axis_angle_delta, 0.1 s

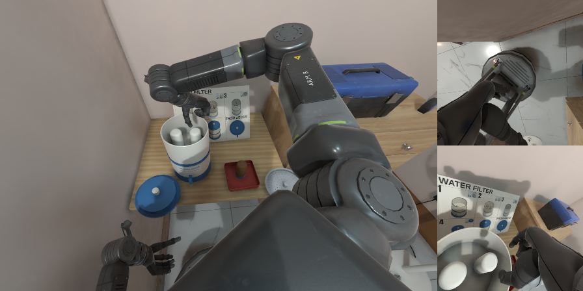R 475 -289 319, -2 -1 -100, 18 -98 0, 33, tips 14 13 124, 15 80 125, 6 44 73, -10 40 62, -22 40 57. L 241 19 -19, -26 -83 -50, 12 -54 83, 96, tips 15 12 123, 21 -106 124, 4 -106 125, -13 -107 122, -28 -104 102. Base. Head -39 50. Camera 52 -49 733, 50 -41 -76, -63 -77 0

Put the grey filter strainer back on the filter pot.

right position: -4.8 -3.9 -1.2; rotation: -0.11 0.61 0.79 6.4; gripper: 3.3; thumb: 0.0 0.1 0.0; index: 0.0 0.0 0.0; middle: 0.0 0.0 0.1; ring: 0.0 0.1 0.1; little: 0.0 0.0 0.2
left position: 0.0 0.0 0.1; rotation: 0.70 -0.71 -0.08 0.1
base: 0.0 0.0 0.0
